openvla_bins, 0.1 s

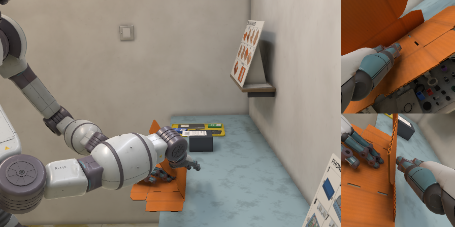R 41 265 1377, 8 95 30, 38 -31 87, 34, tips 71 129 91, 38 177 119, 6 189 126. L -112 308 1551, 27 94 22, -96 25 12, 35, tips 73 -128 92, 37 -177 119, 6 -190 125. Base. Camera 1388, -3 -97 -24

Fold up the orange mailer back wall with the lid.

118 134 130 128 128 127 74 128 128 128 128 128 128 128 128 128 128 128 128 128 128 128 44 128 128 128 128 128 128 128 128 128 128 128 128
